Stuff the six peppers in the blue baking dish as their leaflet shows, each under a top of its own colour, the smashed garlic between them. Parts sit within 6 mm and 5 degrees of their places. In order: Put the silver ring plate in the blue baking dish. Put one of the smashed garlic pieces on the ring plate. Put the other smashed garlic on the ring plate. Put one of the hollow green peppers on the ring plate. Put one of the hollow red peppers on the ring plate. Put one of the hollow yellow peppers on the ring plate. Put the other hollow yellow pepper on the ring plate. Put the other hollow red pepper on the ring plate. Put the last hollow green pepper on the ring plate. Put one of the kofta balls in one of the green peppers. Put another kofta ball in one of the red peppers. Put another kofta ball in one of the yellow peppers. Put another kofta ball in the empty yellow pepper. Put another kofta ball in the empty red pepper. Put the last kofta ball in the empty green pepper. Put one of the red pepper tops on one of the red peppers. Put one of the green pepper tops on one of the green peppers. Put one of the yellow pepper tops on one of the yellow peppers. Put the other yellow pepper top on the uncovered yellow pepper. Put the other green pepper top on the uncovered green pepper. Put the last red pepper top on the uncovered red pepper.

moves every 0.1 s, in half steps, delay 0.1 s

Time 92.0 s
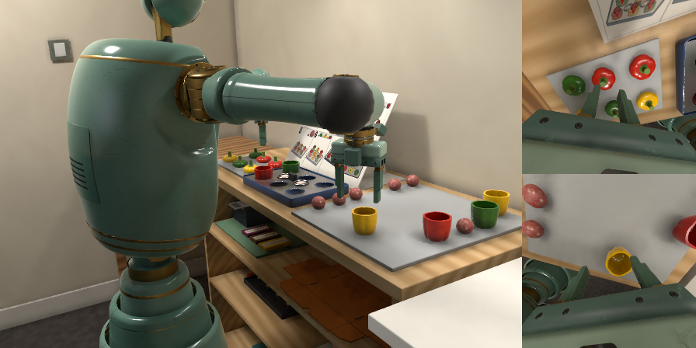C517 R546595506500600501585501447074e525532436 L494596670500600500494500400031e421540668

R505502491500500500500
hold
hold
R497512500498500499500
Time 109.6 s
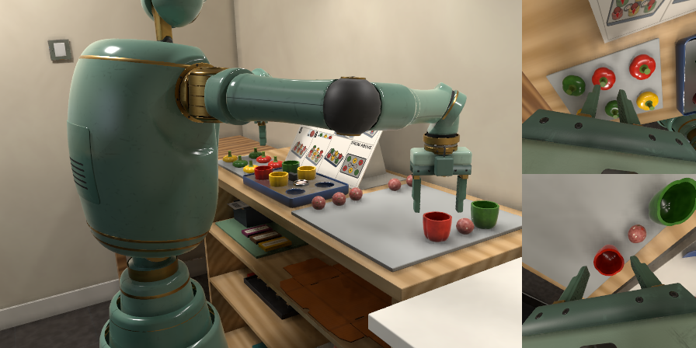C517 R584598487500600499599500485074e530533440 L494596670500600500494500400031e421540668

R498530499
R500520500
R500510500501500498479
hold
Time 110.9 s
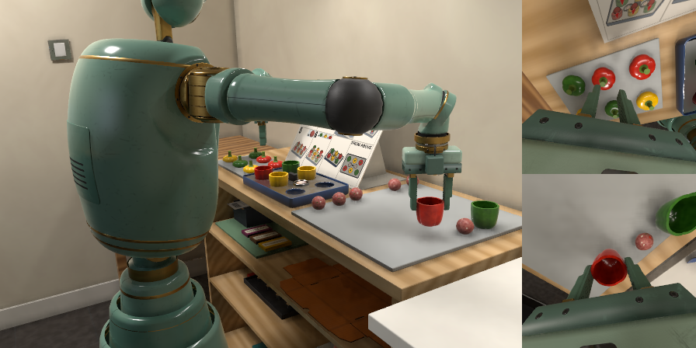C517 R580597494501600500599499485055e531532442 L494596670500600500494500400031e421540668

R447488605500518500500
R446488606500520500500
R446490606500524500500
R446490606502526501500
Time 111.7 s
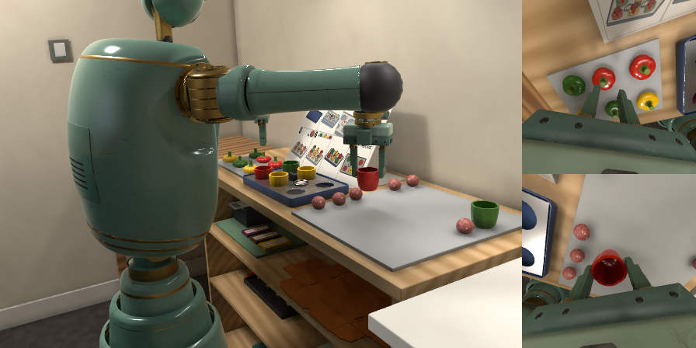C517 R557592541500600499589499454055e547529471 L494596670500600500494500400031e421540668

R447498608502524501500
R447500605502520501500
R447508605503516500500
R451518597503510500500
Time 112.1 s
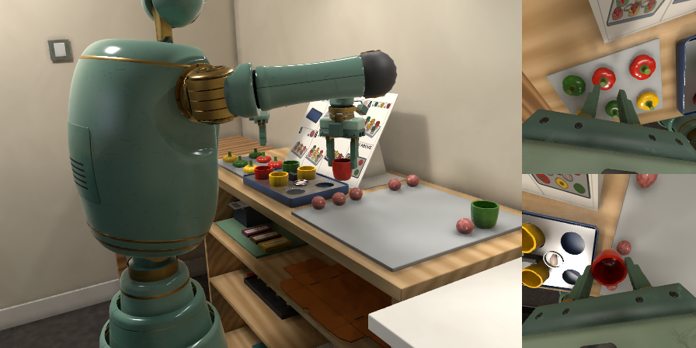C517 R545592565500600498579499438055e550525495 L494596670500600500494500400031e421541668

R464528569
R479530540
R493520518
R499506504
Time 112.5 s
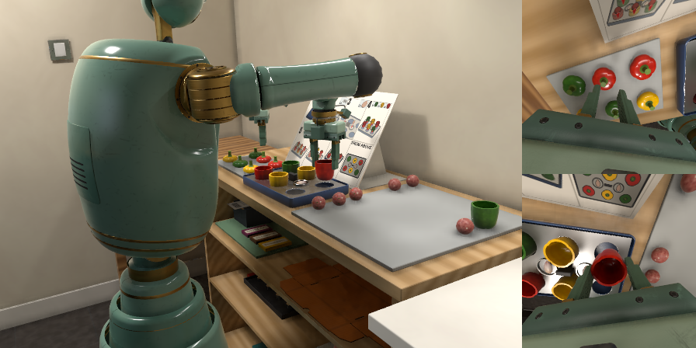C517 R537597581500600499576499435055e548528512 L494596670500600500494500400031e421541668

hold
hold
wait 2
R501498498
hold
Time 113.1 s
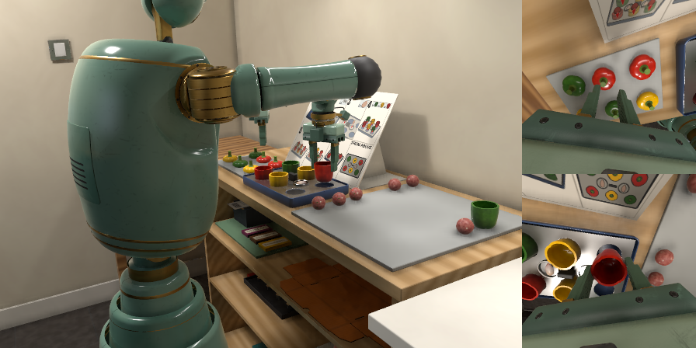C517 R537598582500600499576500435055e548529513 L494596670500600500494500400031e421541668

R500500497
hold
hold
R500498500
R500504500500502500500
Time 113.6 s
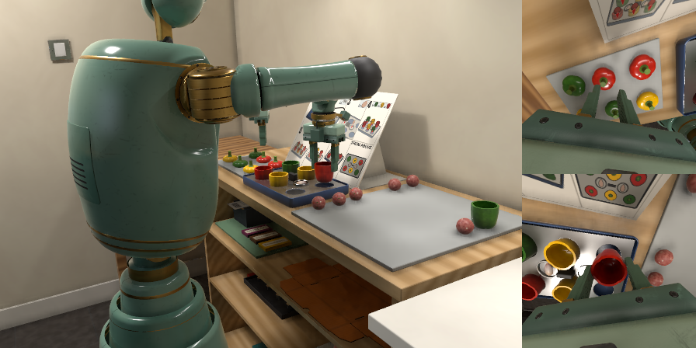C517 R537598582500600499576500435055e548529512 L494596670500600500494500400031e421541668

R499514502500504500500
R497524500500504500500
R497530500
R498526499
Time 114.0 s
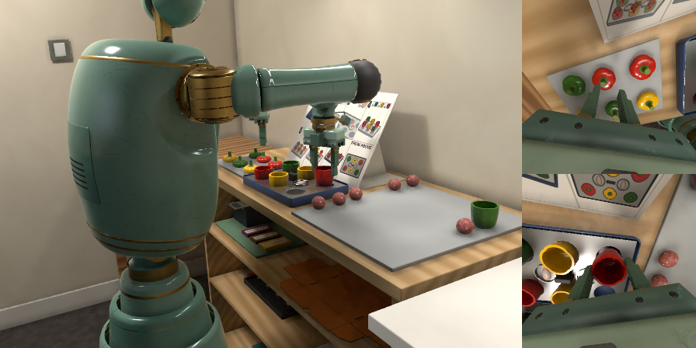C517 R537602582500600499574500433055e548531513 L494596670500600500494500400031e421541668

R500518500
R500510500
hold
hold
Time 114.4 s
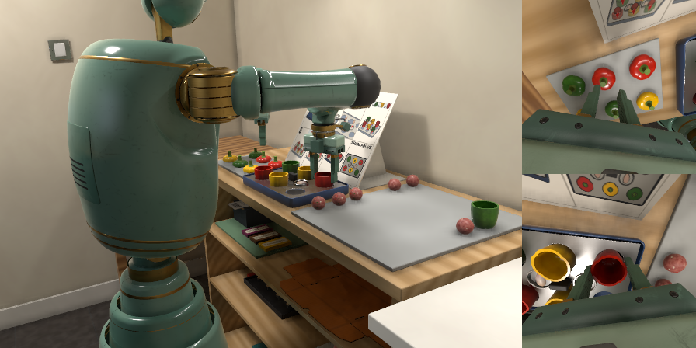C517 R537606582500600499574500433055e547534513 L494596670500600500494500400031e421541668

hold
R498498499500500500514
hold
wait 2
R500484500
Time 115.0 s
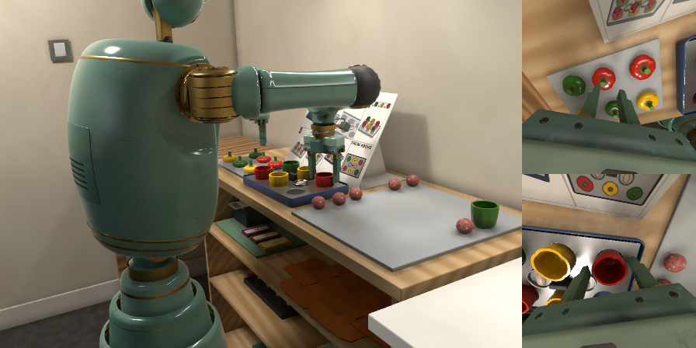C517 R537606582500600499574500433069e547534513 L494596670500600500494500400031e421541668

R500458500
R514448483
R542460454
R564476428500496500500
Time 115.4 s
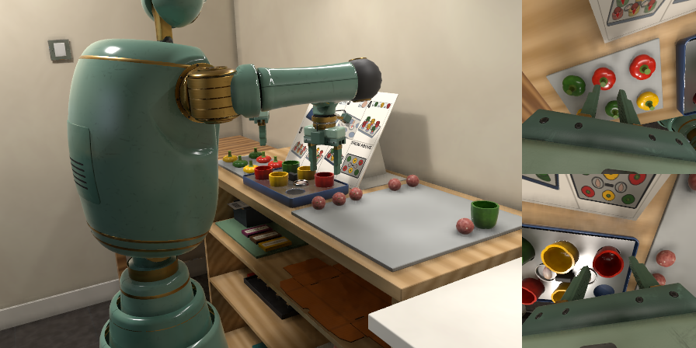C517 R538600582500600500575500433069e548529511 L494596670500600500494500400031e421541668

R577488416500492500500
R584496411500488500504
R584498411500488500500
R582498410498486499500
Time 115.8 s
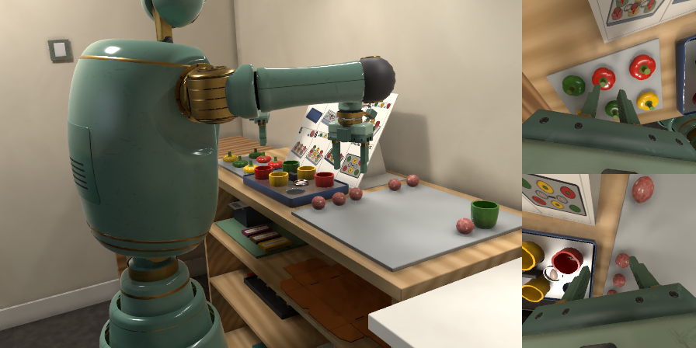C517 R555595563500600500578500438071e550529492 L494596670500600500494500400031e421541668

R582498410498486499500
R585498410500486500500
R584498411500486500500
R584496411500486497500
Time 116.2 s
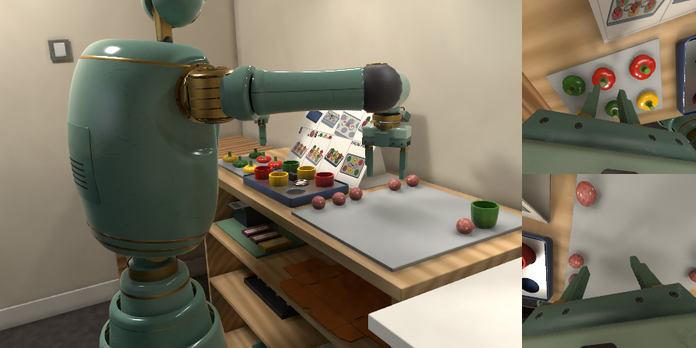C517 R574595543500600500585500447073e548531476 L494596670500600500494500400031e421541668

R585498410500486497500
R584498411501488498500
R583496413501490498500
R583498413498492499500
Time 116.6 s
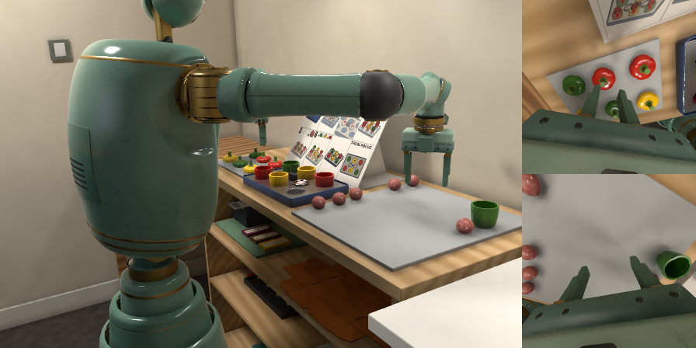C517 R593595523500600501590501456073e546533468 L494596670500600500494500400031e421541668

R583500413e505500515
R572506425
R554510446500500497500
R533510468
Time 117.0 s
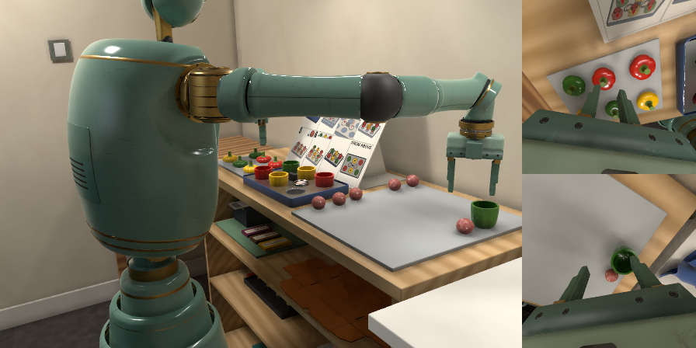C517 R610595504499600501591501459073e547534470 L494596670500600500494500400031e421540668

hold
hold
R499498502
hold
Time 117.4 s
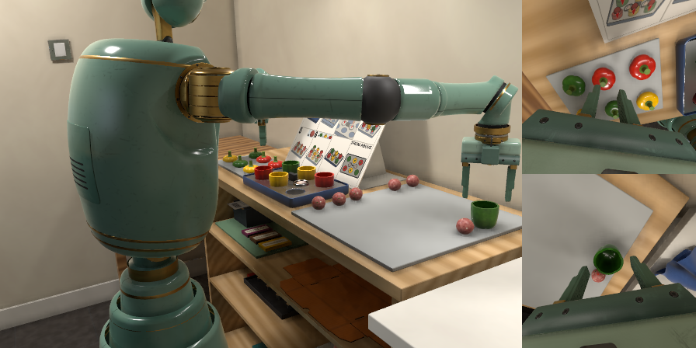C517 R615597499500600501591500459073e548535473 L494596670500600500494500400031e421540668

R500506500
R500518500498500499500
R499528502
R500534503
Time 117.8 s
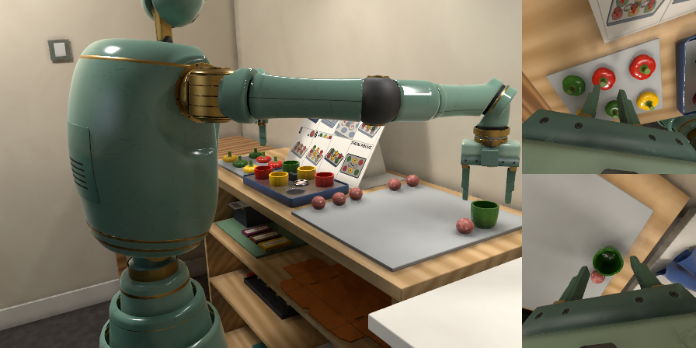C517 R615599499501600500591499459073e548536473 L494596670500600500494500400031e421540668

R499530502
R499516502
R498504499500500500480
hold
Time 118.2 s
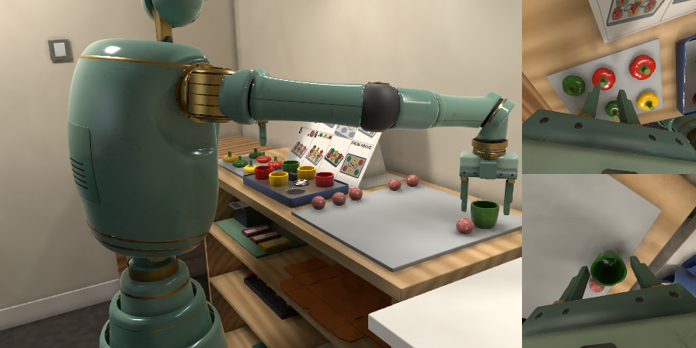C517 R615605500501600500591499459073e548539474 L494596670500600500494500400031e421540668

hold
R500498500500500500496
R500490500
R500478500
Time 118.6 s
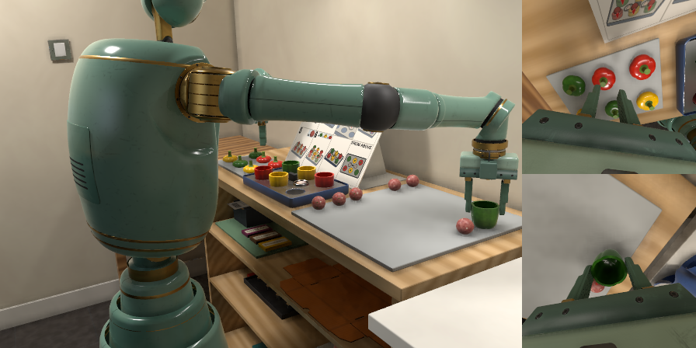C517 R615605500500600500591499459056e548539475 L494596670500600500494500400031e421540668

R498460499
R498444499
R482446511
R453460533
